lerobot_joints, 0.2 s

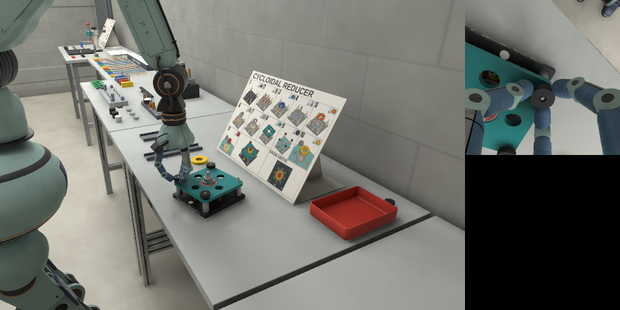R joints 37 35 122 8 20 -132, 320 -250 869, 0 0 -100, 5 100 0, 23, tips 0 -19 147, 17 9 146, -17 10 147. Torso joints 318. Base. Camera -131 -946 1305, 62 67 -42, 73 -68 0
{"j1.pos": 37.1, "j2.pos": 35.3, "j3.pos": 122.2, "j4.pos": 7.9, "j5.pos": 19.5, "j6.pos": -131.6, "grip.pos": 16, "thumb_x.pos": 0.0, "thumb_y.pos": -19.4, "thumb_z.pos": 146.7, "index_x.pos": 17.5, "index_y.pos": 9.5, "index_z.pos": 146.3, "middle_x.pos": -16.8, "middle_y.pos": 9.7, "middle_z.pos": 147.1, "t1.pos": 318.2, "forward.pos": 0.0, "left.pos": 0.0, "turn_left.pos": 0.0}

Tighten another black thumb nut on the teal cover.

{"j1.pos": 37.2, "j2.pos": 35.3, "j3.pos": 122.2, "j4.pos": 8.3, "j5.pos": 19.5, "j6.pos": -103.0, "grip.pos": 4, "thumb_x.pos": 0.0, "thumb_y.pos": -8.5, "thumb_z.pos": 141.2, "index_x.pos": 4.0, "index_y.pos": 2.5, "index_z.pos": 139.2, "middle_x.pos": -1.7, "middle_y.pos": 0.8, "middle_z.pos": 138.5, "t1.pos": 318.2, "forward.pos": 0.1, "left.pos": 0.1, "turn_left.pos": 0.0}
